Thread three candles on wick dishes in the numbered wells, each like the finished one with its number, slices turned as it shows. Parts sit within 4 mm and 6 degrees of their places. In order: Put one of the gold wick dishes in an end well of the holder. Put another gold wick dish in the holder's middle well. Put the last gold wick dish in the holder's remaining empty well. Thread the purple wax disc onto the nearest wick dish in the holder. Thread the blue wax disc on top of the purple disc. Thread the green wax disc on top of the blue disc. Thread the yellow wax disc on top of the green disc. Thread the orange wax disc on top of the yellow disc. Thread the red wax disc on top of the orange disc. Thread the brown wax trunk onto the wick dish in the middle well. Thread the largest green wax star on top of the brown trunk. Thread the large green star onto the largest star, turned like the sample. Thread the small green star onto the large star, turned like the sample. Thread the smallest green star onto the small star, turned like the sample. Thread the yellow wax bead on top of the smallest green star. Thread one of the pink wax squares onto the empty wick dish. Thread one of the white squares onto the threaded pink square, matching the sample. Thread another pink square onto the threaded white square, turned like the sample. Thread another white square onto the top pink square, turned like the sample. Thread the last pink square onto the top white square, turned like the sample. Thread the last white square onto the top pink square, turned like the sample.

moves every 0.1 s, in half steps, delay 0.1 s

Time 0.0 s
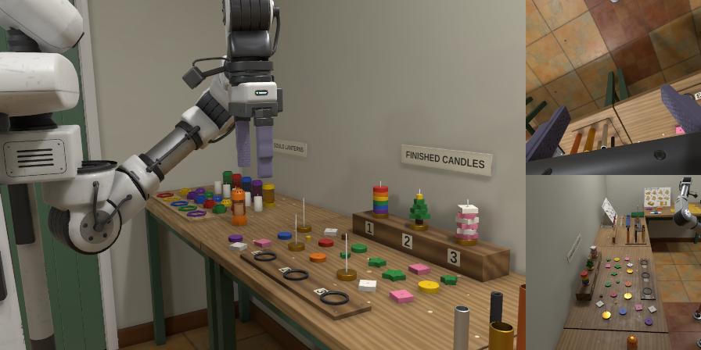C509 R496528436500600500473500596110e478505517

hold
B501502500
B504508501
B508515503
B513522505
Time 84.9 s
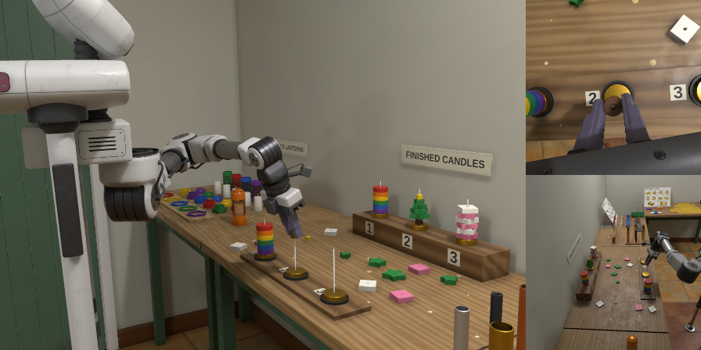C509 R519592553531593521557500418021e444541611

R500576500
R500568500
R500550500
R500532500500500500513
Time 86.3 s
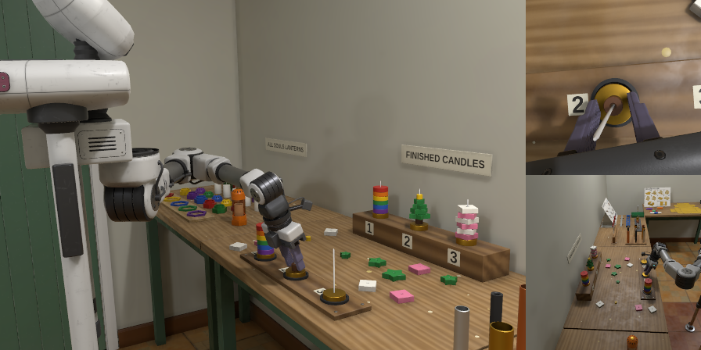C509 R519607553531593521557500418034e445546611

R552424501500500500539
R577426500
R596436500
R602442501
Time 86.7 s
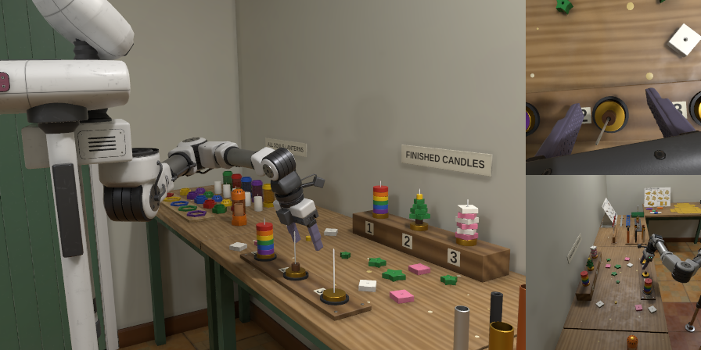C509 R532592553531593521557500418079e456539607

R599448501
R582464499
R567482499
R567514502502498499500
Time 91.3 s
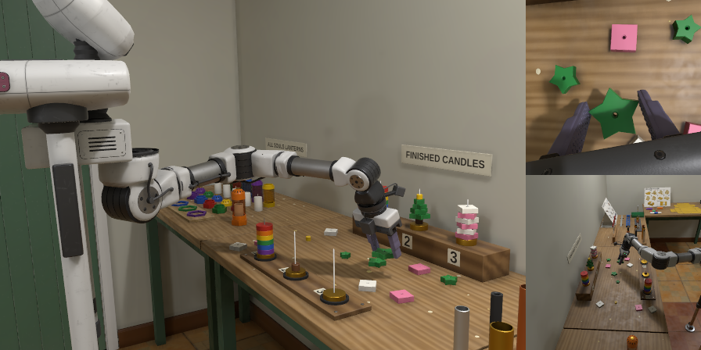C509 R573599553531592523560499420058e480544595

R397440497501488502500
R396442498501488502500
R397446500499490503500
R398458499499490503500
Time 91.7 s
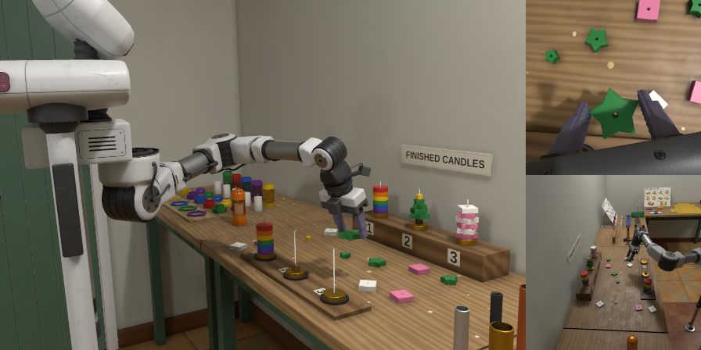C509 R551586553529592525567499426058e467535602

R407472498501492502500
R429484499500494500500
R451494500
R475500501
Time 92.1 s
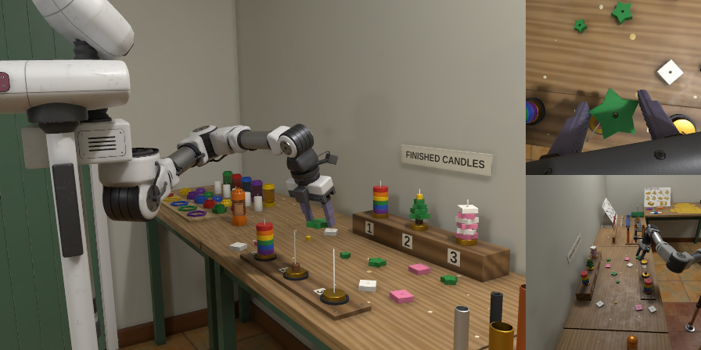C509 R534581553528592527570500429058e458533605

hold
hold
hold
R483500503
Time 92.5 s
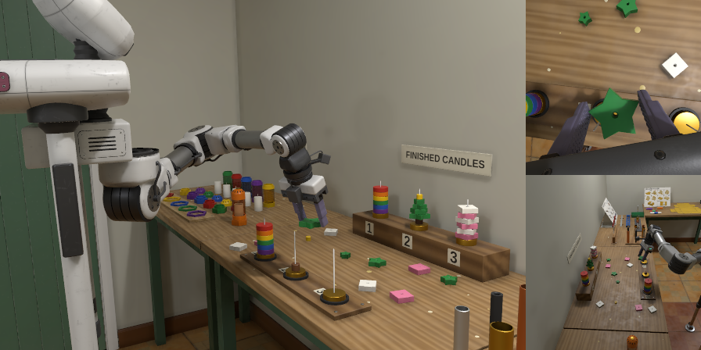C509 R531581553527593526571500429058e456533606

R465502507
R455504511
R458508512
R472512508
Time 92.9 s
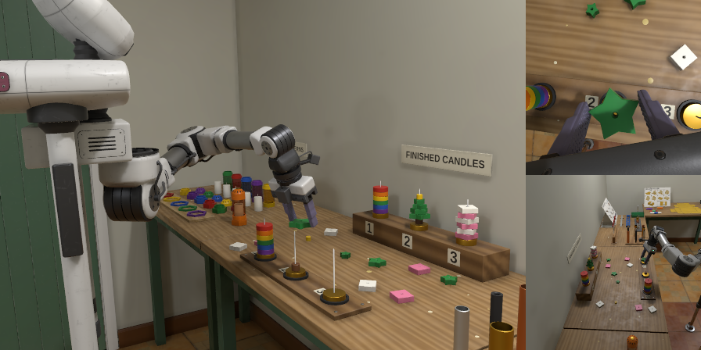C509 R523582555527593526571499429058e449533609

R486512504
R496516500
R500520500
R500530500
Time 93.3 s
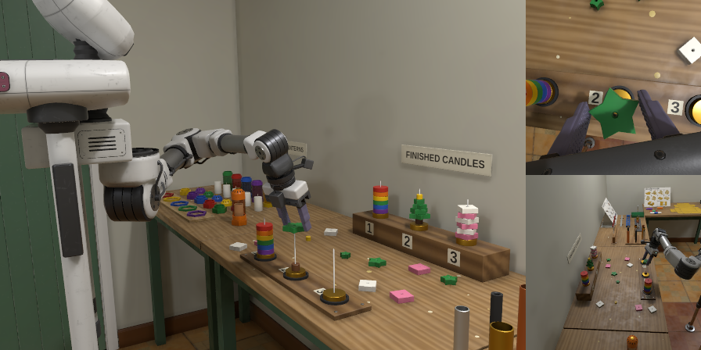C509 R521585555527593526571500429058e447535609

R500538500
R500552500e507532503
R500562500
R500562500
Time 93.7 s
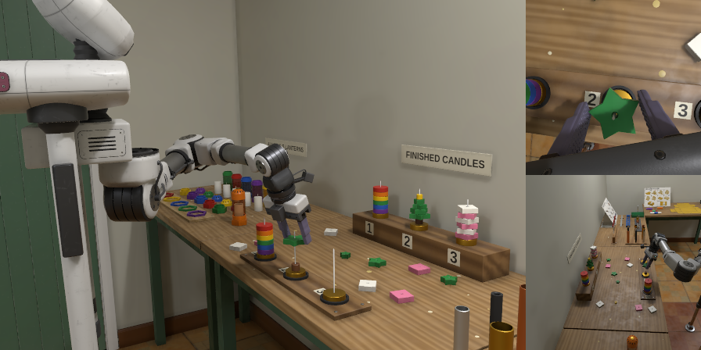C509 R521596555527593526571500429058e448541610

R500556500
R499542498
R500526500500500500513
R500512500
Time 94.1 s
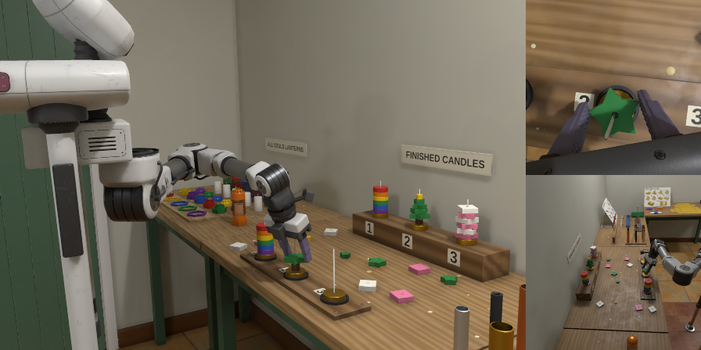C509 R521606555527593526571500429058e449545610

R500502500
hold
hold
hold
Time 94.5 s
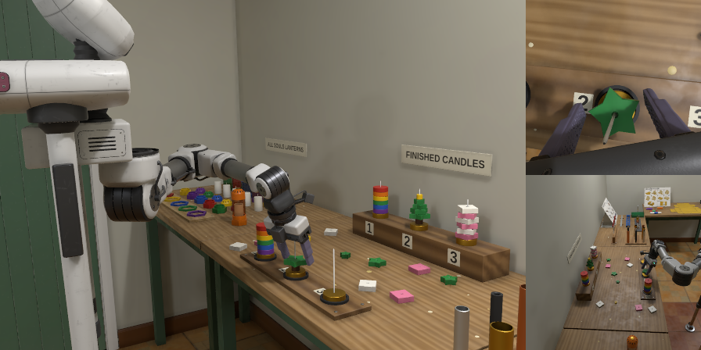C509 R521606555527593526571500429071e449546610

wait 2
R503478501
R512460504501502502500
R544464518501508502500
R579478529500514500500
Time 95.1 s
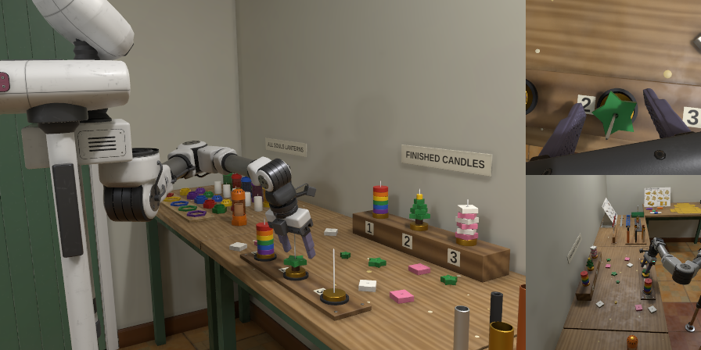C509 R523600556527593526570500428071e449543610

R604492540500522500500
R619500545500528500500
R625510548499532498500
R622520547499534498500
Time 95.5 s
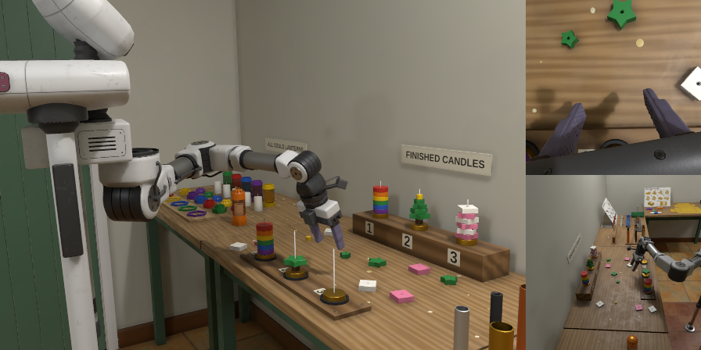C509 R550599566531593520554500416071e458545607

R617526546500530500500
R607530540500526500500
R582526530501518497500
R553518522501510497500
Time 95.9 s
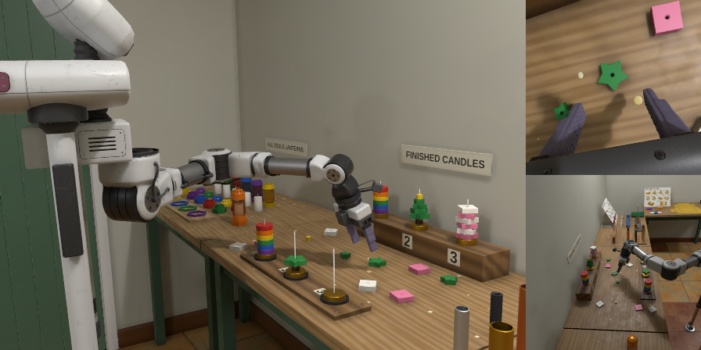C509 R572605575534593514537500407071e469550603

R526508512
hold
hold
hold
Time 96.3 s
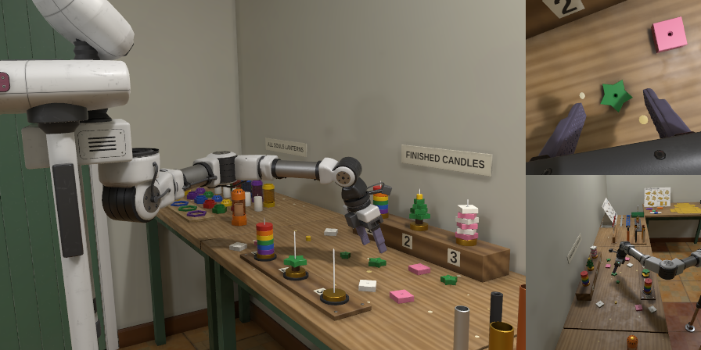C509 R575606576535593513535500406071e470551602

R502516499
R502532499
R502542499
R502542499
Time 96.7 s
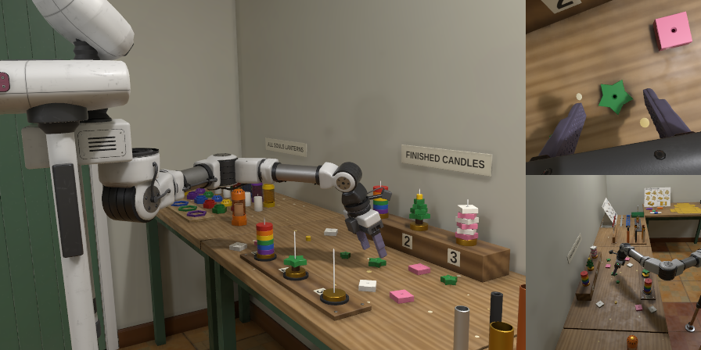C509 R575612576535593513535500406071e471553602

R500534500500502500500
R500524500
R500512500
R500504500
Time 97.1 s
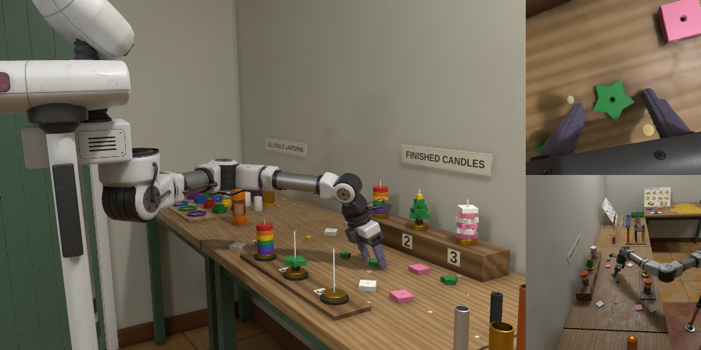C509 R575617576535593513535500406071e471556602

hold
R500500500500500500471
hold
hold
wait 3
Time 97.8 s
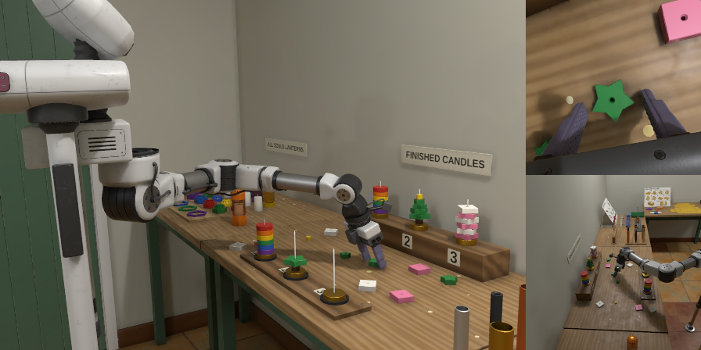C509 R575617576535593513535500406051e471556602

hold
hold
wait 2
R500482500
R496460498500498500500
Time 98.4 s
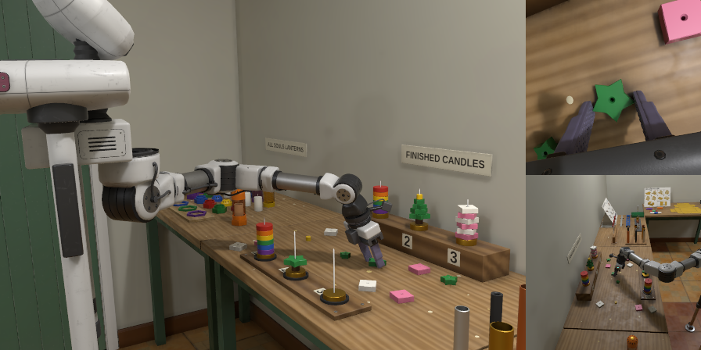C509 R575616576535593513535500406048e471556602

R478436490500494500500
R458424481500488500500
R436424471500482500500
R417432464500478500500
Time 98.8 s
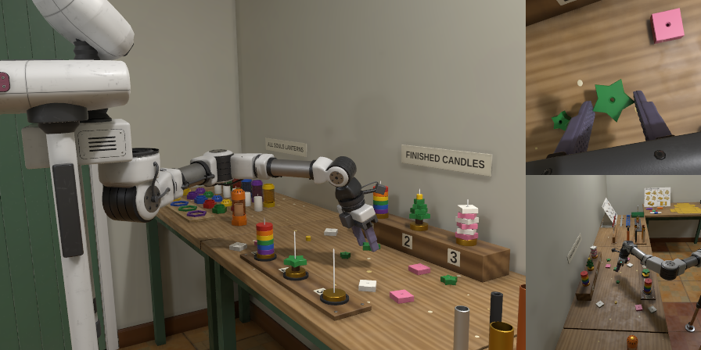C509 R567601572534593516542500409048e466547604

R409438462500474500500
R408440460499472503500e467462508
R407442459499472503500e471464506
R404448458500474500500
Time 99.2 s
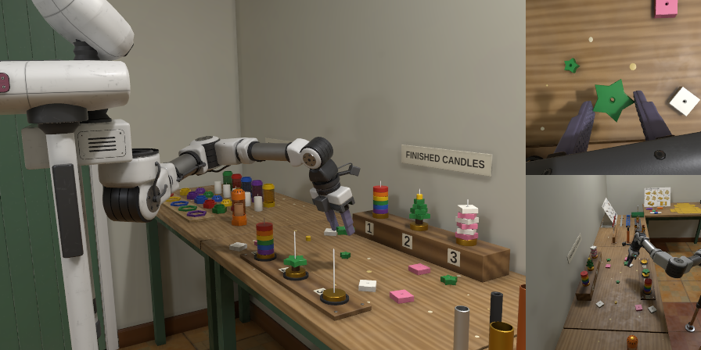C509 R547588564531593522559500420048e458538606

R407460459500478500500
R416472462499482503500
R436484471499488503500
R456494482499492503500
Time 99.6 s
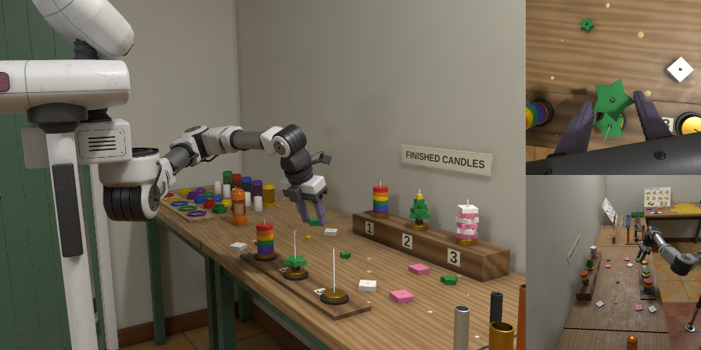C509 R529581556527593526569500428048e452532607

R478500490
R493500497500498500500
hold
hold
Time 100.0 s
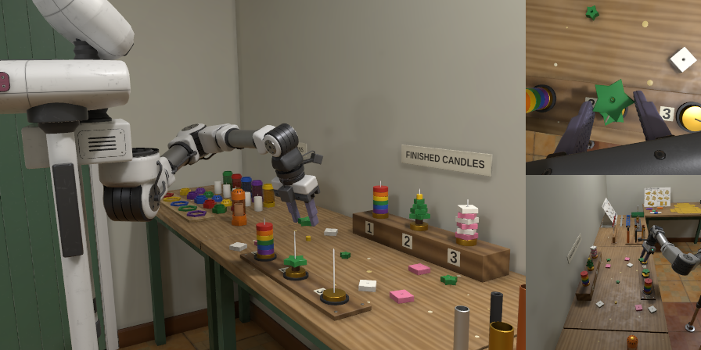C509 R526581555526593527571500430048e451531607

R485502495
R470504493
R464504491
R466506490
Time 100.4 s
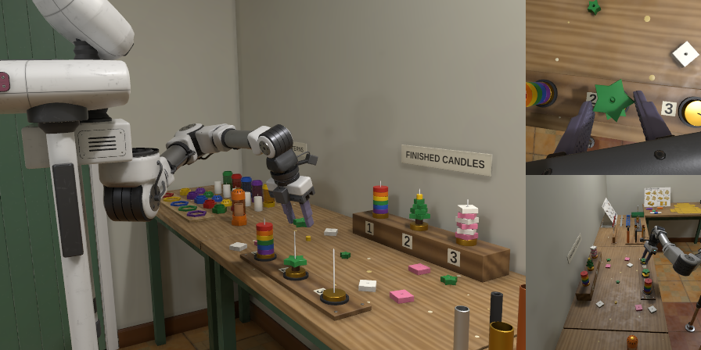C509 R521581553527593527571500429048e449531608

R477510493
R489512497
R497516499
R499520498
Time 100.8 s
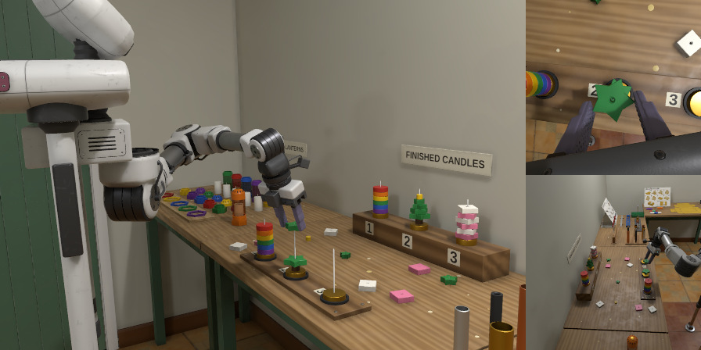C509 R518584552526593527571500430048e447532608

R499526498
R500532500
R500542500
R500550500
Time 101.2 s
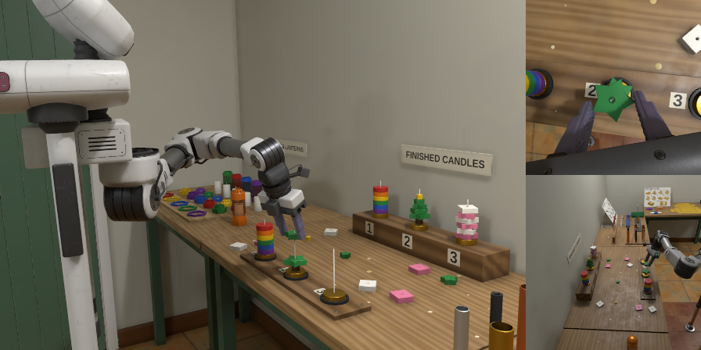C509 R518591552526593527571500430048e448535609

R500552500
R500548500
R500534500
R500522500500502500513
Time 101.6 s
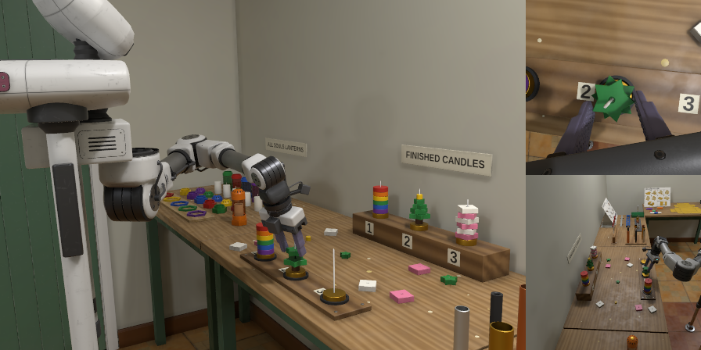C509 R518601552526593527571500429048e449540610

hold
hold
hold
hold
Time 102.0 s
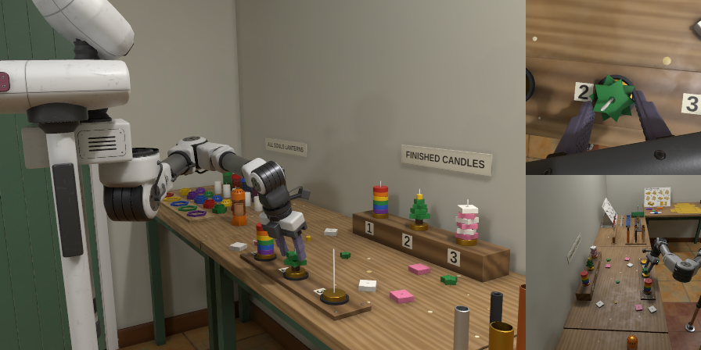C509 R518602552527593526570500429059e449540610

hold
hold
hold
R500480500
R500456500e496486498
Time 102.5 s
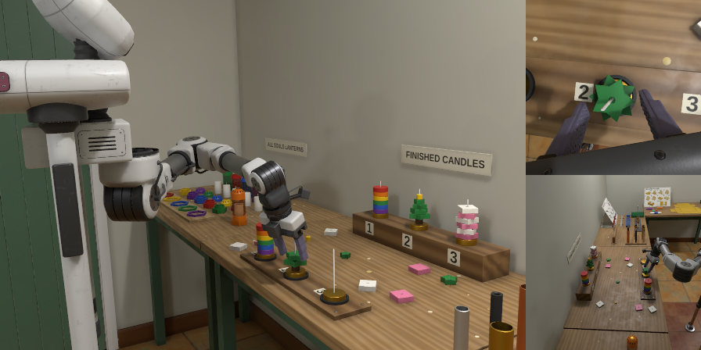C509 R518601552527593526570500429061e449539610

R500430500500504500500
R503414501500508500500
R520424497500510500500
R544448495500512500500
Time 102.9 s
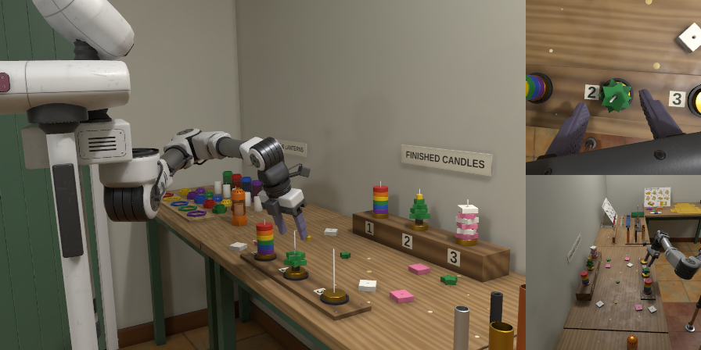C509 R519584552528593525567500426061e447533609

R578474490500516500500
R607492486500518500500
R620506485500520500500
R623516486500522500500
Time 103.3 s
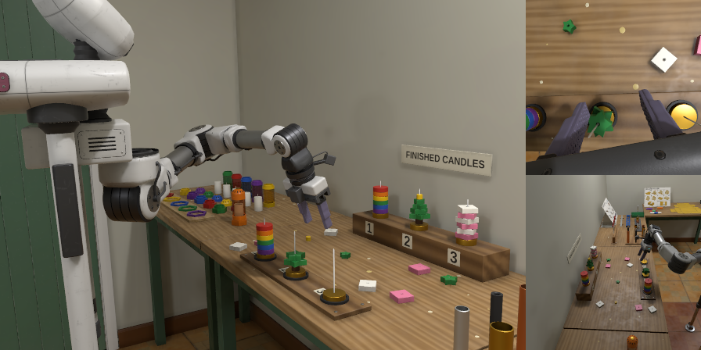C509 R540581549531593521557500417061e461533604

R621526487500524500500
R620534485499526498500
R620540485501526497500
R617544485501526497500
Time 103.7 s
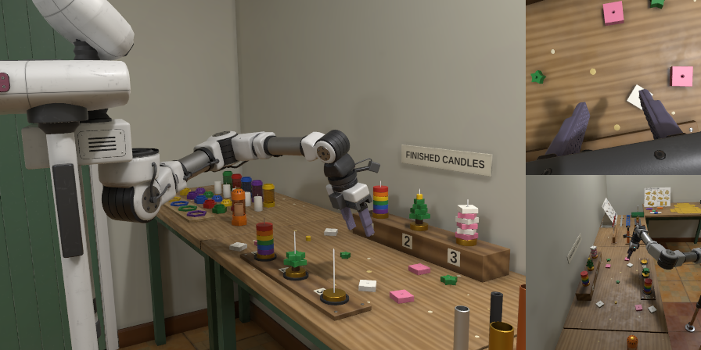C509 R566588547534593515540500409061e477538596

R617544485499524498500
R618546486499524498500
R618546486501522497500
R615544486501520497500
